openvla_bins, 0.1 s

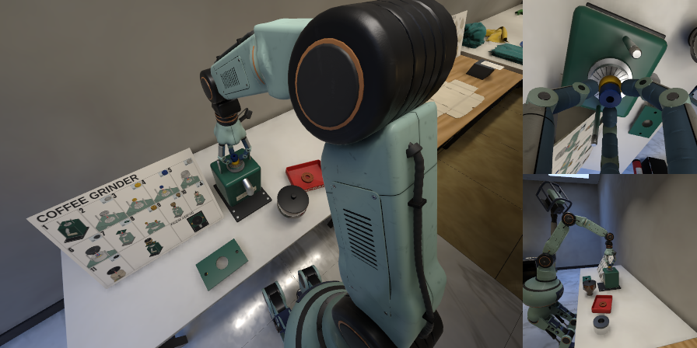R -92 -61 644, 0 59 81, 42 73 -54, 30, tips 0 -23 146, 20 11 146, -20 11 146. Base. Head -22 53. Camera 1453, 0 -60 -80

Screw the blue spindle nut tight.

128 128 128 128 130 130 37 128 128 128 128 128 128 128 128 128 128 128 128 128 128
